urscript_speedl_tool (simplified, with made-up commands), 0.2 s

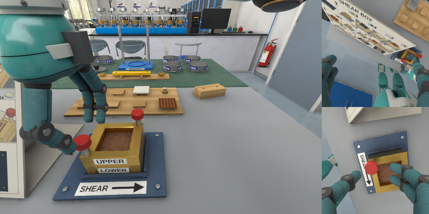R -122 143 162, 0 100 1, 12 -1 99, 48, tips 0 -33 146, 12 32 147, -12 32 147. L -353 -167 183, 0 100 0, 91 0 42, 126, tips 0 75 145, 12 -74 147, -12 -74 147. Base. Head -25 33. Camera 258, 0 54 84, 100 0 0

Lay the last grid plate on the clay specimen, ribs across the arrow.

right: speedl(in_tool([-0.073, 0.157, -0.051, 0.04, 0.00, -0.09]), a=5)
right: rq_move(118)
right: set_thumb([0.000, 0.000, 0.000])
right: set_index([0.000, 0.000, 0.000])
right: set_middle([0.000, 0.000, 0.000])
left: speedl(in_tool([0.000, 0.000, 0.000, 0.00, 0.00, 0.00]), a=5)
left: rq_move(0)
left: set_thumb([0.000, 0.000, 0.000])
left: set_index([0.000, 0.000, 0.000])
left: set_middle([0.000, 0.000, 0.000])
set_base([0.000, 0.000, 0.00])
set_head([0.00, 0.00])
